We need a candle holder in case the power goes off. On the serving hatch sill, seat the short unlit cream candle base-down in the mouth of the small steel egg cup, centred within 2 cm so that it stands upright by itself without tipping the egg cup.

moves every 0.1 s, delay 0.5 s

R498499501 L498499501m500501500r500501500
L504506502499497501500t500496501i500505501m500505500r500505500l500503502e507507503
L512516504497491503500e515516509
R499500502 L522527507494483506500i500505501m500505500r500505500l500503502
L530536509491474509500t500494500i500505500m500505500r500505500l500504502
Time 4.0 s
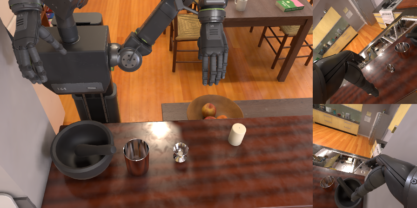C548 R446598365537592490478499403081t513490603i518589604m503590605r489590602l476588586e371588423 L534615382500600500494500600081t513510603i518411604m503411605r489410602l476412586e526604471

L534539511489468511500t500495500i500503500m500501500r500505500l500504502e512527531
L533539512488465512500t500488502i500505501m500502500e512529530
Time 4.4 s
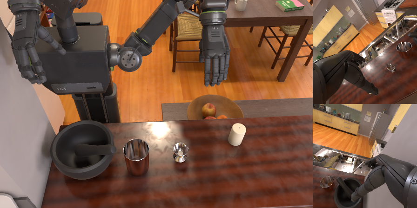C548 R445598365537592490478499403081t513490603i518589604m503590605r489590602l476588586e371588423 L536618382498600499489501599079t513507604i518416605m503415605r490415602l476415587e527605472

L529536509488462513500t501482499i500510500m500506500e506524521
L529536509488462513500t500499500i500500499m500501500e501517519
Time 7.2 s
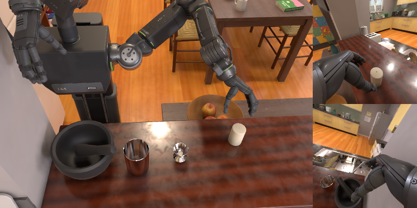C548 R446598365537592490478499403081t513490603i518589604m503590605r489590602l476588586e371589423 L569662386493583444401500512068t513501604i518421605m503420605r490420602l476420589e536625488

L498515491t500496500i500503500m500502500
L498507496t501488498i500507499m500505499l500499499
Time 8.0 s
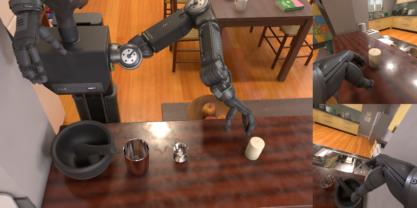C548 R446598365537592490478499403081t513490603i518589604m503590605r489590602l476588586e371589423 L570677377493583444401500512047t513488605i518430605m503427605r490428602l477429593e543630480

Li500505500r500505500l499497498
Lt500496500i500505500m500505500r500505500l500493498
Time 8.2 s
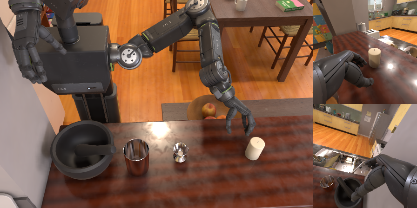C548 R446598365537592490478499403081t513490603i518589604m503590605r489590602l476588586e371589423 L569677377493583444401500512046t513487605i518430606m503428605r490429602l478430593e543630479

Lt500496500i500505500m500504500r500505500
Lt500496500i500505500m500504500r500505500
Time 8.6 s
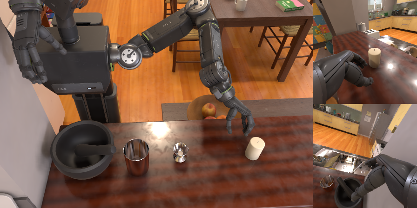C548 R446598365537592490478499403081t513490603i518589604m503590605r489590602l476588586e371589423 L570677377493583444401500512036t513483605i518436605m504434605r490435602l477431593e543630479

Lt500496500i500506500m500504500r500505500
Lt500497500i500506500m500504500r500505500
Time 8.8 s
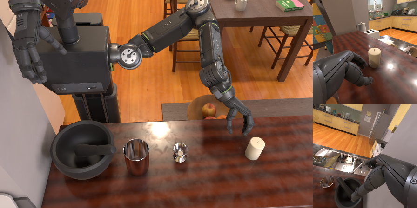C548 R446598365537592490478499403081t513490603i518589604m503590605r489590602l476588586e371589423 L570677377493583444401500512031t513481604i518439605m504437605r490438602l477429592e543630479

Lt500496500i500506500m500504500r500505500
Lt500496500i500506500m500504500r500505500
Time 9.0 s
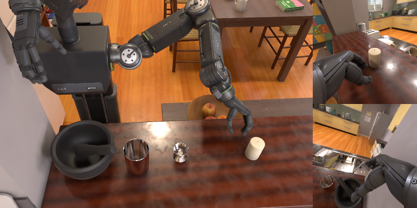C548 R446598365537592490478499403081t513490603i518589604m503590605r489590602l476588586e371589423 L570677377493583444401500512025t513479605i518442605m504440605r490441602l477424591e543630479

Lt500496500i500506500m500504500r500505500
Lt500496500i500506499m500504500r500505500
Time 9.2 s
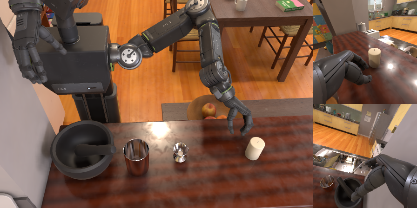C548 R446598365537592490478499403081t513490603i518589604m503590605r489590602l476588586e371589423 L570677377493583444401500512022t513477605i518445606m504441605r490444602l477424591e543630479

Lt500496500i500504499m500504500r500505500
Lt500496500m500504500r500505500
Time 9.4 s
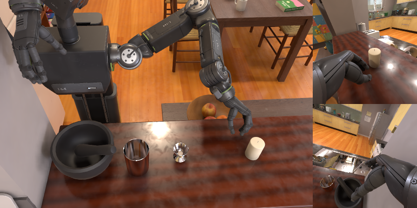C548 R446598365537592490478499403081t513490603i518589604m503590605r489590602l476588586e371589423 L570677377493583444401500512015t513474605i518449606m504444605r490447602l477424591e543630479

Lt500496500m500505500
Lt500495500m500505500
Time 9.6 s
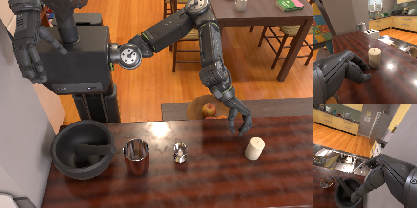C548 R446598365537592490478499403081t513490603i518589604m503590605r489590602l476588586e371589423 L570677377493583444401500512010t513472605i518453606m504447605r490450602l477424591e543630479

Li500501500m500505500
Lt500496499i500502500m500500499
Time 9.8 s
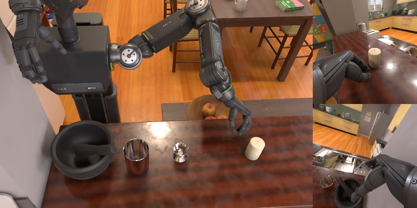C548 R446598365537592490478499403081t513490603i518589604m503590605r489590602l476588586e371589423 L570677377493583444401500512005t513470605i518456606m504449605r490453602l477424592e543630479

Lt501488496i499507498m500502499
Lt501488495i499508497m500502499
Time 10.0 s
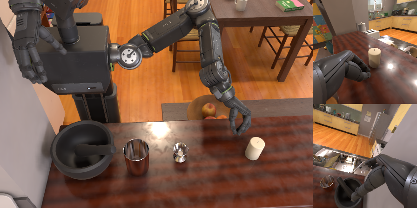C548 R446598365537592490478499403081t513490603i518589604m503590605r489590602l476588586e371589423 L570677377493583444401500512001t513468605i518458605m504452605r490456602l477424592e543630479

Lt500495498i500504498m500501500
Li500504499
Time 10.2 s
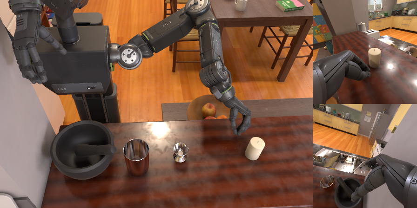C548 R446598365537592490478499403081t513490603i518589604m503590605r489590602l476588586e371589423 L570677377493583444401500512000t513467605i518457605m504455605r490458602l477424592e543630479

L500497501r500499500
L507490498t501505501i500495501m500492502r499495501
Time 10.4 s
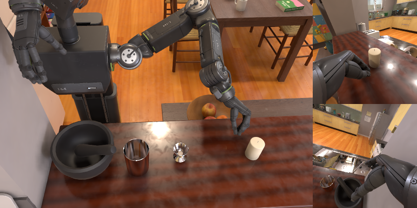C548 R446598365537592490478499403081t513490603i518589604m503590605r489590602l476588586e371589423 L570677377493583444401500512000t513466605i518456606m504457605r490458602l477424592e543630479

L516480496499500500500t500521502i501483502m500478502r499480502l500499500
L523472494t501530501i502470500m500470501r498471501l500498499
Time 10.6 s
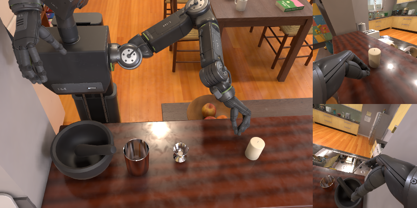C548 R446598365537592490478499403081t513490603i518589604m503590605r489590602l476588586e371589423 L570677377493583444401500512000t512463604i517457606m504457605r490458602l477424592e543630479

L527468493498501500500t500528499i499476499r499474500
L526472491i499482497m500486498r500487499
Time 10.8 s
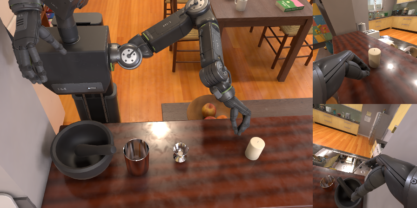C548 R446598365537592490478499403081t513490603i518589604m503590605r489590602l476588586e371589423 L570677377493583444401500512000t512464604i518457606m504457605r490458602l477424592e543630479

L521479490498501500500t500491498i498509498m500509499r501508499l500508501
L513488493t500492499i500507499m500509499r501507499l500509500
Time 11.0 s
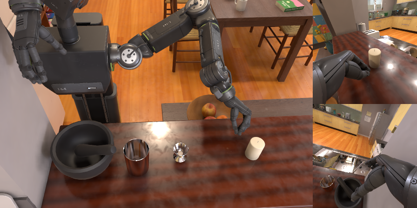C548 R446598365537592490478499403081t513490603i518589604m503590605r489590602l476588586e371589423 L570676377493583444401500512000t512464604i518456606m504456605r490457602l477424591e543630479

L506493496t500498500i500502500m500503500r501500499l500502500
Lt500510500i500489500m500491500r501489499l500492498
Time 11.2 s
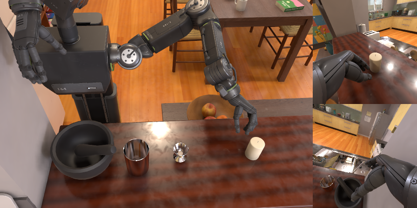C548 R446598365537592490478499403081t513490603i518589604m503590605r489590602l476588586e371589423 L574673376493583444401500512027t512480606i519442608m503438607r489442604l477424591e543630478

Lt500515500i500485500m500486500r500486500l500488497
Lr500489499
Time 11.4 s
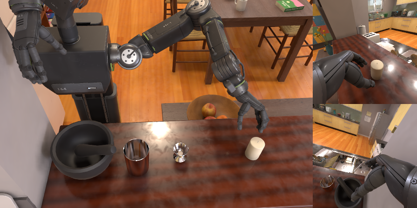C548 R446598365537592490478499403081t513490603i518589604m503590605r489590602l476588586e371589423 L578668374493582444401500513054t512494605i518429606m503427606r488428604l477425592e544630477

Ll500495498
hold
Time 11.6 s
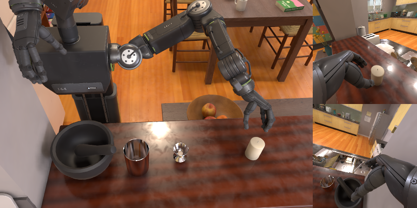C548 R446598365537592490478499403081t513490603i518589604m503590605r489590602l476588586e371589423 L581665373492582443401500513039t512487604i518436605m503434606r489436603l477432593e545631475

Lr500499500
hold
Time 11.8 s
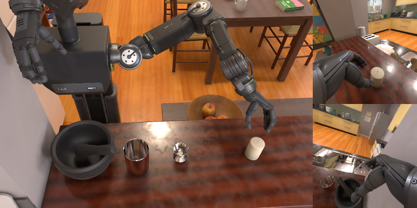C548 R446598365537592490478499403081t513490603i518589604m503590605r489590602l476588586e371589423 L582665372492582443401500513042t512488604i518434605m503433605r489433603l477432593e545631475

hold
L498508495t500497500i500502500m500501500r500503500l500501501
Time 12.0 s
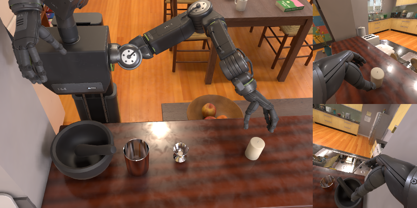C548 R446598365537592490478499403081t513490603i518589604m503590605r489590602l476588586e371589423 L582665372492582443401500513064t512499604i518422605m503423605r489423603l477424591e545631475

L498518489t500490501i500505501m500502500r500506500l500504501
L497526483t500494500i500505500m500505500r500505500
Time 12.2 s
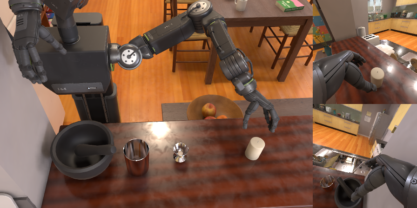C548 R446598365537592490478499403081t513490603i518589604m503590605r489590602l476588586e371589423 L582665372492582443401500513068t512501604i518421605m503421605r489420602l477422590e545631475

L497529481t500495500i500503500m500502500r500505500l500504501
L497526483t501490500i500506500m500504500r500504500l500503501
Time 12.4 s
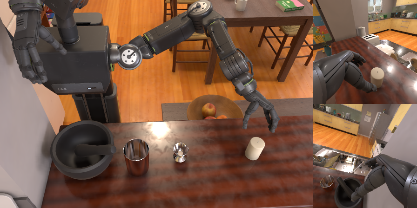C548 R446598365537592490478499403081t513490603i518589604m503590605r489590602l476588586e371589423 L582665372492582443401500513068t512501604i518421605m503421605r489420602l477420590e545631475

L497521486t500498500i500503500m500504500
L497513492t500494500i500504500m500503500
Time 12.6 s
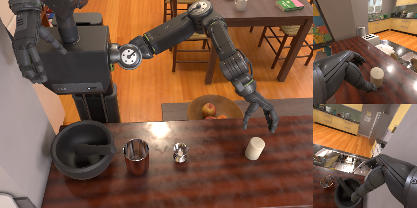C548 R446598365537592490478499403081t513490603i518589604m503590605r489590602l476588586e371589423 L582666371493582443401500513066t512500604i518422605m503421605r489421602l477421590e545631475

Lt500503500i500501500m500503500
Li500499500
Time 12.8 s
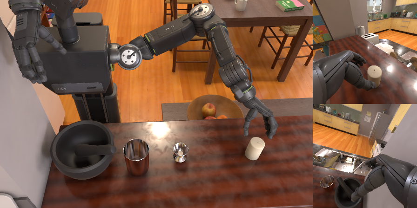C548 R446598365537592490478499403081t513490603i518589604m503590605r489590602l476588586e371589423 L582669369492582443401500513059t512495605i518425606m503423605r489425602l477424591e547633472

Lt500499500i500503500m500503500r500503500l500502500
Lt500496500i500505500m500505500r500505500l500504500
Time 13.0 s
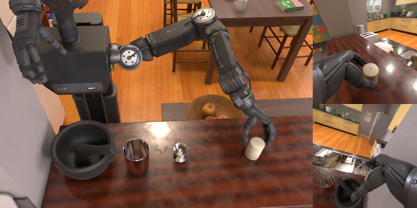C548 R446598365537592490478499403081t513490603i518589604m503590605r489590602l476588586e371589423 L581675365492582443401500513052t513491605i518428605m503425605r490428602l477426592e548635469

Lm500505500r500505500l500504500
Lt500496500i500505500m500505500r500505500l500504500
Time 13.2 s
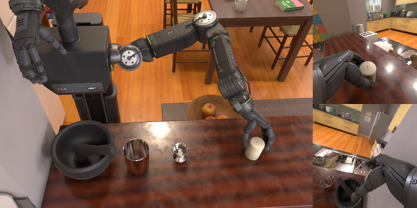C548 R446598365537592490478499403081t513490603i518589604m503590605r489590602l476588586e371589423 L581677364492582443401500513049t513490605i518429605m504427605r490428602l477427592e549637468

Lt500501500i500505500m500505500r500505500l500504500
Li500501500m500505500r500505500
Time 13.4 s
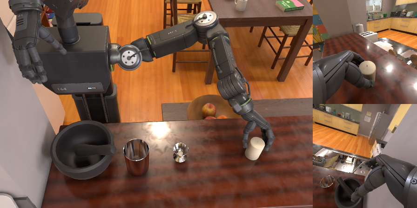C548 R446598365537592490478499403081t513490603i518589604m503590605r489590602l476588586e371589423 L581677364492582443401500513050t513491605i518429605m504429605r490429602l477427592e550638467

Lt500496500i500502500m500501500r500505500l500505500
Lt501485498i500505499m500501499l500505500
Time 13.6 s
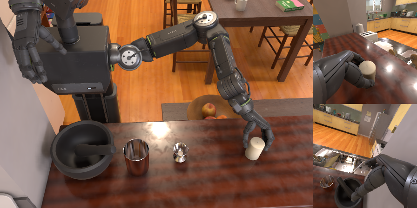C548 R446598365537592490478499403081t513490603i518589604m503590605r489590602l476588586e371589423 L581677364492582443401500513044t513489605i518433605m504431605r490432602l477430592e550638467

Lt501475495i500511498m500503499
Lt502475494i499513497m500506498
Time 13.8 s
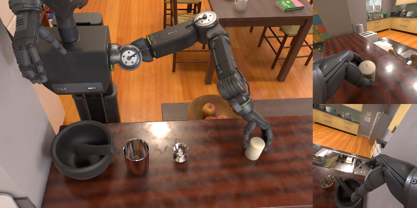C548 R446598365537592490478499403081t513490603i518589604m503590605r489590602l476588586e371589423 L581677364492582443401500513042t513488605i518434605m504434605r490434602l477432592e550638467

Lt502476494i499516497m500509498r500501500
Lr500502500l500502500
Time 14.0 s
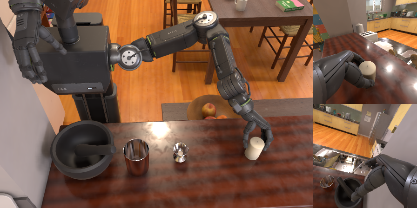C548 R446598365537592490478499403081t513490603i518589604m503590605r489590602l476588586e371589423 L581677364492582443401500513041t513490605i518436606m504436606r490438602l477434592e550638467

hold
hold
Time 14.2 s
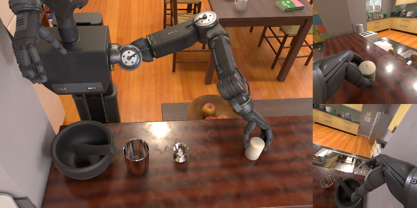C548 R446598365537592490478499403081t513490603i518589604m503590605r489590602l476588586e371589423 L581677364492582443401500513039t513487605i518435605m504435605r490440602l477438592e550638467

L497488501
L493476500
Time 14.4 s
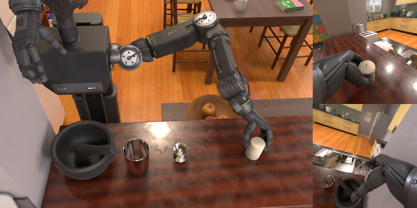C548 R446598365537592490478499403081t513490603i518589604m503590605r489590602l476588586e371589423 L581677364492582443401500513038t513485604i518435605m503435605r490440602l477439592e550638467

L483464500e497490500
L472457499500501500500
L457459499
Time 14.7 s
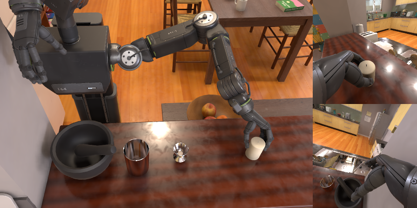C548 R446598365537592490478499403081t513490603i518589604m503590605r489590602l476588586e371589423 L581677364492582443401500513037t513485605i518435606m503435605r490442602l477440592e550638467

L446464498500502500500
L438474498500503500500
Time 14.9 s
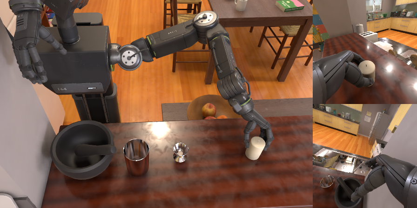C548 R446598365537592490478499403081t513490603i518589604m503590605r489590602l476588586e371589423 L581676364492582443401500513037t513485605i518435606m503435605r490442602l477441592e550638467

L434482497e493481494
L432491497500503500500e489473491
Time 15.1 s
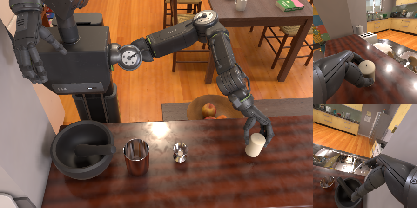C548 R446598365537592490478499403081t513490603i518589604m503590605r489590602l476588586e371589423 L579670363493582443401500513037t513485605i518435606m503435605r490442602l477441592e549637467

L433496497e483464490
L438501498e481463488
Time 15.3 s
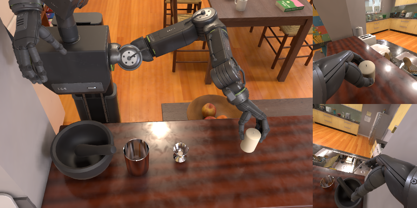C548 R446598365537592490478499403081t513490603i518589604m503590605r489590602l476588586e371588423 L572664363492582443401500513037t513485605i518435606m503435605r490442602l477441592e549634467

L444505498500502501500e484470486
L454507498e488479486
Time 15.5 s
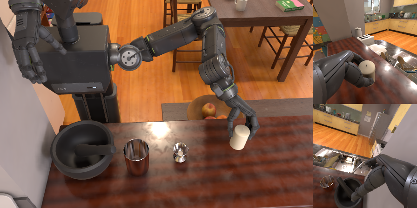C548 R446598365537592490478499403081t513490603i518589604m503590605r489590602l476588586e371588423 L562660362492582443401500515037t513485605i518435606m503435605r490442602l477441592e548633467

L464507499e493487487
L477505500e496492491
